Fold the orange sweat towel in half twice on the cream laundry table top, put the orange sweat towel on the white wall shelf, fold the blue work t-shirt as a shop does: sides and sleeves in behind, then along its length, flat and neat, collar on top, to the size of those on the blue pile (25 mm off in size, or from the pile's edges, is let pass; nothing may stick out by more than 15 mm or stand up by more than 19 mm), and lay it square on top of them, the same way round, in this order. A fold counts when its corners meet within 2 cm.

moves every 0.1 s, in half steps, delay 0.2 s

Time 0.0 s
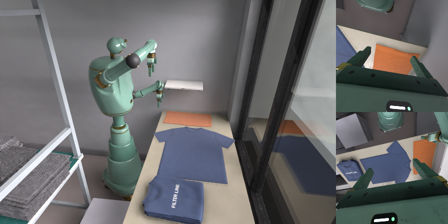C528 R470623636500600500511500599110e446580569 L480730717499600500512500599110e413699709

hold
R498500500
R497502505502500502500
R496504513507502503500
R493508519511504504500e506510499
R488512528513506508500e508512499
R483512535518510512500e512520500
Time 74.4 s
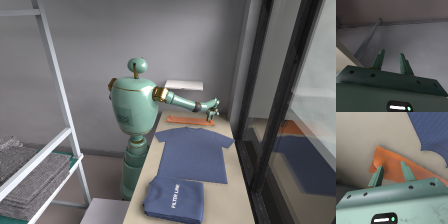C528 R607759687491599513421501439048e562692629 L435769728514595529410500543040e357713730

R499500494 L487512496498500500500
L496504499
hold
hold
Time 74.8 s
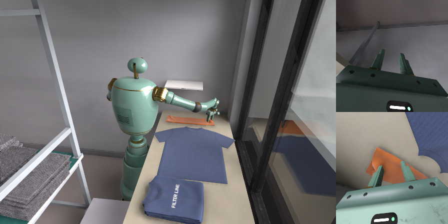C528 R607759685491599510425500434048e562692629 L431772727514595528410500544040e353712729

hold
B504502500
B510504500
B516507500
B521509500
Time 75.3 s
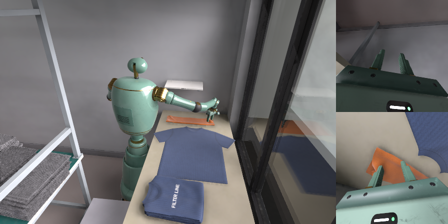C528 R607759686491599511424500434048e562692631 L431772728514595528410500544040e354712731

B523510500
B523510500
B521509500
B516507500
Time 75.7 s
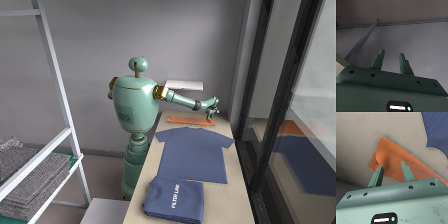C528 R608759696491599510425500434048e562692642 L432772738514595528410500544040e354712742

B510504500
hold
hold
hold
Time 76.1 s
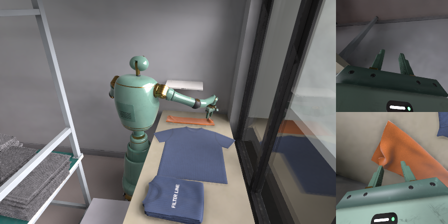C528 R608759703491599510424500434048e563692647 L432772744514595528410500544040e355712747

hold
R500502502500500500507
R500506502502500502518
R501512504505500503500
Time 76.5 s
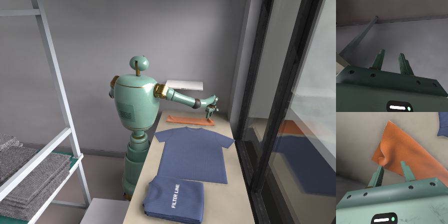C528 R608759703491599510424500434049e563692647 L432772744514595528410500544040e355712747

R501518504505500503507
R499520504505500503500
R498522502
R498524500502500502500
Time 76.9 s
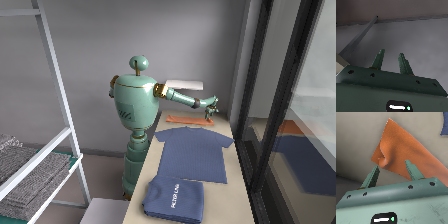C528 R609762704489598513425500434073e562693649 L432772744514595528410500544040e355712747

R500524498
R499520496
R498518498
R495514497
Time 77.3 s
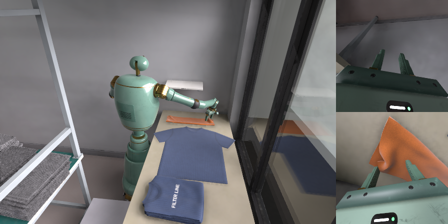C528 R608767704487598514425500434073e561695652 L432772744514595528410500544040e355712747

R497510496
R500504498
hold
hold
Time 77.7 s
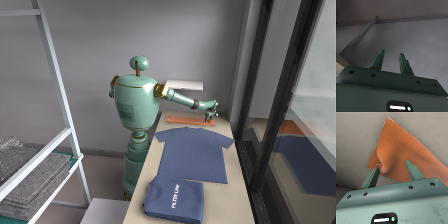C528 R608770703487598514425500434073e560696652 L432772744514595528410500544040e355712747

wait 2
R500500500
R500502500
R500504500
R500506500
R498506500
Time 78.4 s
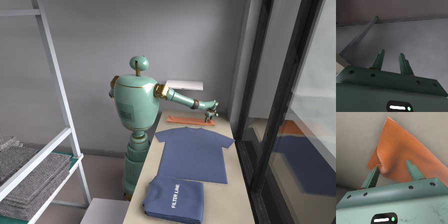C528 R608771703487598514425500434073e560696652 L432772744514595528410500544040e355712747

R498506500
hold
hold
R500506500
hold
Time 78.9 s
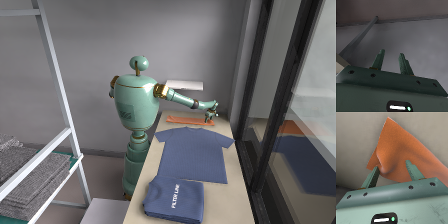C528 R608771703487598514425500434073e560696653 L432772744514595528410500544040e355712747

hold
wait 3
R500506500500500500503
R500506502
R502506502500500500504
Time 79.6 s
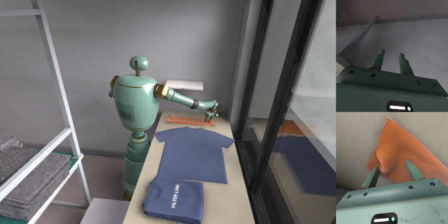C528 R608771703487598514425499434076e560696654 L432772744514595528410500544040e355712747

R502506502
R502506502502500498504
R505506503
R505506503500500500504
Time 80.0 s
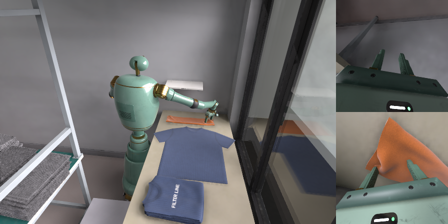C528 R608771704487598514425500434083e560696655 L432772744514595528410500544040e355712747

R505506503
R503504504500500500504
R505506503
R503506504502500498504
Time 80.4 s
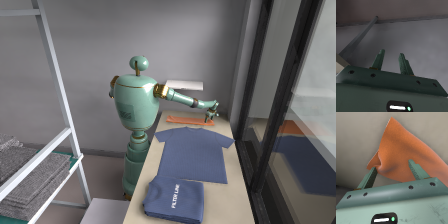C528 R609771704487598514425499434091e559695658 L432772744514595528410500544040e355712747

R503504504
R502506502500500500504
R505506503
R505504503502500498503
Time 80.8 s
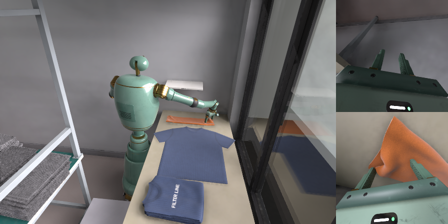C528 R610771705487598514425499434099e559694661 L432772744514595528410500544040e355712747

R505506503
R502506502
R503506504
hold
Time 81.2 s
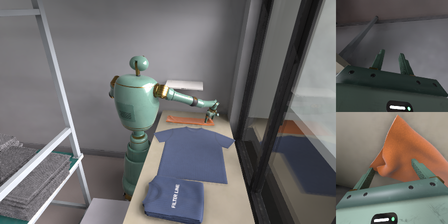C528 R610771705487598514425499434102e559694663 L432772744514595528410500544040e355712747

R502506502
hold
R502504502
R502498502
R502492502
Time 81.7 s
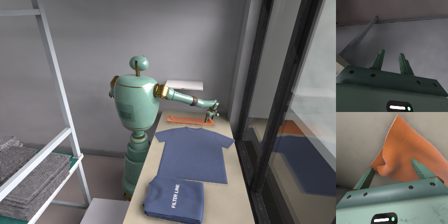C528 R610771705487598514425499434102e559693663 L432772744514595528410500544040e355712747

R502486500
R500482500
R500480498500500500500
R496482499498502500486
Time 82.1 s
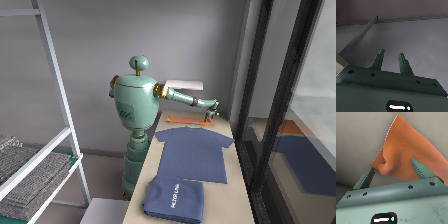C528 R611769706488598514425500434102e560694659 L432772744514595528410500544040e355712747

R492484497498504498500
R487488496498504498486
R485494494496504499500
R487502496
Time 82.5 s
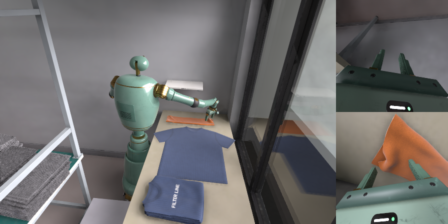C528 R610765705489598513423500436077e561694653 L432772744514595528410500544040e355712747

R494510499
R498518498
R500522500
R500520500
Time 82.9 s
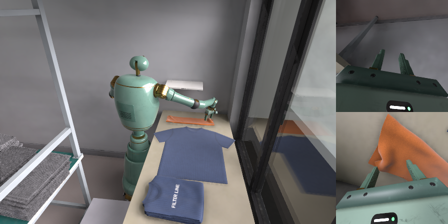C528 R608767705489599512422499437077e561696652 L432772744514595528410500544040e355712747

R500516500
R500510498
R500504498
hold
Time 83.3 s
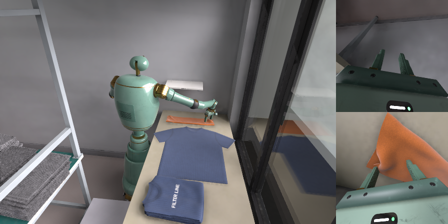C528 R608771705489599512422499437077e560697654 L432772744514595528410500544040e355712747

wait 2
R500504500
hold
R500504498
hold
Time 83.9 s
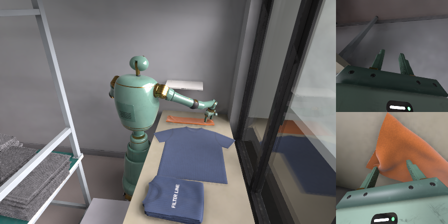C528 R608771705489599512423499437077e560697654 L432772744514595528410500544040e355712747

hold
R500506498
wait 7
R500504500500502500504
hold
R502506502500500500503
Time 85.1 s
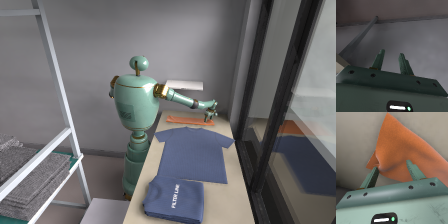C528 R608771705489599512422499437080e560697654 L432772744514595528410500544040e355712747

R502506502
R502504502500500500504
R502506502
R503506504500500500504
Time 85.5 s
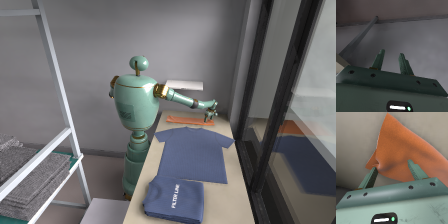C528 R608771705489599512422499437087e559696656 L432772744514595528410500544040e355712747

R505504503
R505504503500500498503
hold
R502506502500500500504
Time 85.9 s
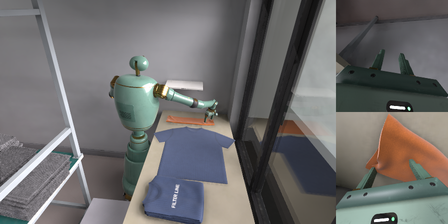C528 R609771706490599512422499437093e559696658 L432772744514595528410500544040e355712747

R504506501
R503504504500500500504
R503506504
R502504502
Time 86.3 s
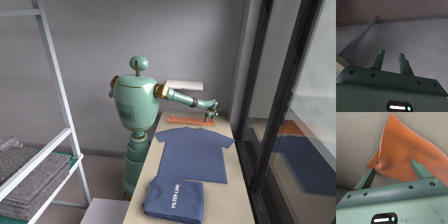C528 R610771706489599512422499437101e559695661 L432772744514595528410500544040e355712747

R502504502500500498497
R502504502500500498490
hold
R500504502502500500509
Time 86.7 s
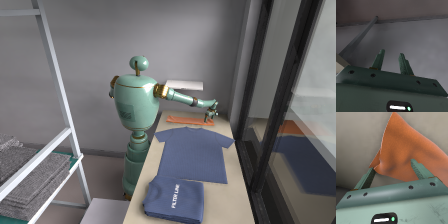C528 R610771706489599511422498437092e558694662 L432772744514595528410500544040e355712747

hold
hold
R500504500
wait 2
R500490500
R498474498502500498497
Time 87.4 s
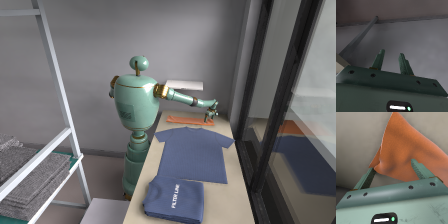C528 R610771706489599511422498437100e558694662 L432772744514595528410500544040e355712747

R495462497504504499500
R491458493504508501496
R480460489508516503500
R469464482511524504494
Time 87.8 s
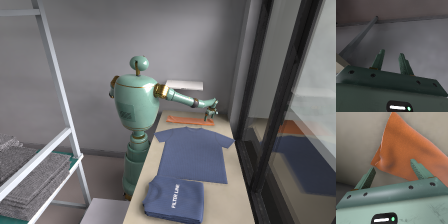C528 R609765706490599513421500439093e561695652 L432772744514595528410500544040e355712747

R456468478511528506500
R448472475513528506494
R442478474513528506500
R438482475511526508494
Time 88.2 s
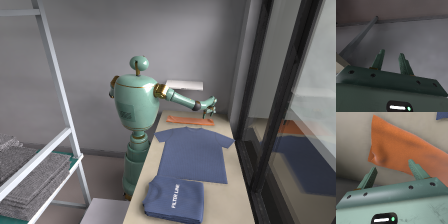C528 R602758702491597522411502454081e563692631 L432772744514595528410500544040e355712747

R438488477511526508500
R438494479513528506492
R439496481513528504500
R437498483512528502492
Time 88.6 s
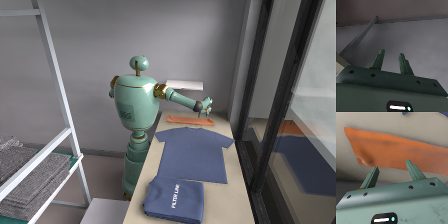C528 R589755697493595532404502474067e563681615 L432772744514595528410500544040e355712747

R433500485512528502500
R431500486512526502494
R435498487510524503500
R440500489508520503497
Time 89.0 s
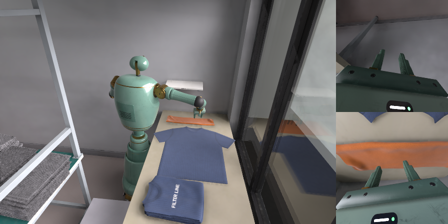C528 R575755694500591541400503495053e563665610 L432772744514595528410500544040e355712747

R452500491507516503500
R467498495506512501500
R484498498
hold
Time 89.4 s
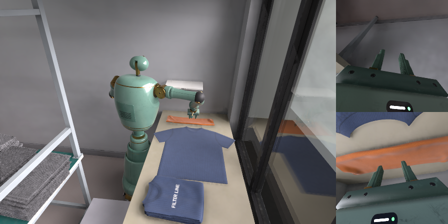C528 R563755691505588546400501509050e563660610 L432772744514595528410500544040e355712747

hold
hold
hold
hold
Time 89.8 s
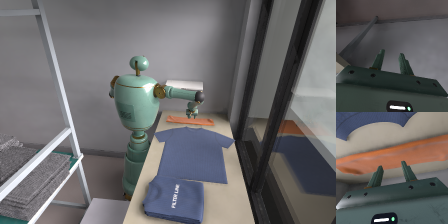C528 R562755691506588547401501510050e563660610 L432772744514595528410500544040e355712747

R500500502
R501500504 B498499500
R501500508 B496498500
R501498510 B494498500
R502498514 B493498500
